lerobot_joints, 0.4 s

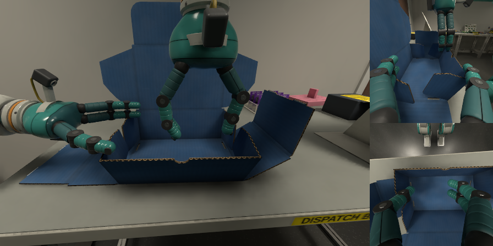R joints 95 38 -73 99 97 -91 -13, 402 -26 964, -10 -1 -99, -6 100 -1, 66, tips 0 -43 146, 12 40 146, -12 41 147. L joints 33 54 -31 94 142 -57 1, 437 114 952, 4 -99 -10, -100 -4 -1, 126, tips 0 74 146, 12 -73 146, -12 -75 146. Torso joints 478. Base. Head 0 25. Camera 199 0 1065, 91 0 -42, 0 -100 0
{"right_j1.pos": 95.1, "right_j2.pos": 38.3, "right_j3.pos": -73.2, "right_j4.pos": 98.8, "right_j5.pos": 97.4, "right_j6.pos": -90.7, "right_j7.pos": -13.0, "right_grip.pos": 52, "right_thumb_x.pos": 0.0, "right_thumb_y.pos": -42.6, "right_thumb_z.pos": 145.9, "right_index_x.pos": 11.5, "right_index_y.pos": 40.1, "right_index_z.pos": 146.4, "right_middle_x.pos": -11.5, "right_middle_y.pos": 40.8, "right_middle_z.pos": 146.5, "left_j1.pos": 32.9, "left_j2.pos": 53.8, "left_j3.pos": -31.1, "left_j4.pos": 93.9, "left_j5.pos": 142.1, "left_j6.pos": -57.3, "left_j7.pos": 0.7, "left_grip.pos": 100, "left_thumb_x.pos": 0.0, "left_thumb_y.pos": 74.3, "left_thumb_z.pos": 145.8, "left_index_x.pos": 11.5, "left_index_y.pos": -73.5, "left_index_z.pos": 146.4, "left_middle_x.pos": -11.5, "left_middle_y.pos": -74.7, "left_middle_z.pos": 146.0, "t1.pos": 477.9, "forward.pos": 0.0, "left.pos": 0.0, "turn_left.pos": 0.0, "pan.pos": 0.0, "tilt.pos": 25.0}

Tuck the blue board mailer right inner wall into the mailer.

{"right_j1.pos": 91.3, "right_j2.pos": 38.7, "right_j3.pos": -73.8, "right_j4.pos": 110.3, "right_j5.pos": 97.1, "right_j6.pos": -88.7, "right_j7.pos": -2.9, "right_grip.pos": 59, "right_thumb_x.pos": 0.0, "right_thumb_y.pos": -46.7, "right_thumb_z.pos": 145.8, "right_index_x.pos": 11.5, "right_index_y.pos": 44.4, "right_index_z.pos": 146.4, "right_middle_x.pos": -11.5, "right_middle_y.pos": 44.6, "right_middle_z.pos": 146.5, "left_j1.pos": 33.1, "left_j2.pos": 53.2, "left_j3.pos": -31.9, "left_j4.pos": 92.1, "left_j5.pos": 142.6, "left_j6.pos": -58.2, "left_j7.pos": 1.7, "left_grip.pos": 100, "left_thumb_x.pos": 0.0, "left_thumb_y.pos": 74.9, "left_thumb_z.pos": 145.8, "left_index_x.pos": 11.5, "left_index_y.pos": -73.7, "left_index_z.pos": 146.6, "left_middle_x.pos": -11.5, "left_middle_y.pos": -80.2, "left_middle_z.pos": 143.5, "t1.pos": 477.3, "forward.pos": 0.0, "left.pos": 0.0, "turn_left.pos": 0.0, "pan.pos": -0.1, "tilt.pos": 25.0}
